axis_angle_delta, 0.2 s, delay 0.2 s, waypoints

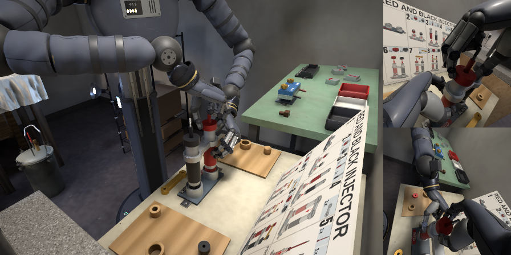R 427 42 195, 0 -1 -100, 19 98 -1, 34, tips 16 23 124, 24 73 125, 6 72 125, -10 43 56, -22 42 51. L 427 47 105, 7 -82 -57, -100 -9 0, 30, tips 16 -24 124, 24 -68 126, 6 -69 125, -10 -43 56, -22 -41 51. Base. Camera 883 -253 475, -78 41 -47, 49 87 -6

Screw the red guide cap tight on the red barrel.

right position: -0.2 0.1 -0.2; rotation: 0.00 0.00 -1.00 42.9; gripper: 1.9; thumb: 0.2 2.0 -0.6; index: -0.1 -1.1 -0.2; middle: 0.0 -1.0 -0.4; ring: 0.0 0.0 0.0; little: 0.1 -0.2 0.2
left position: -0.1 0.1 -0.2; rotation: -0.49 0.54 -0.68 0.4; gripper: 1.5; thumb: 0.0 -2.8 -0.9; index: -0.2 1.5 -0.4; middle: -0.1 1.5 -0.5; ring: 0.0 0.0 0.0; little: 0.1 0.1 0.0
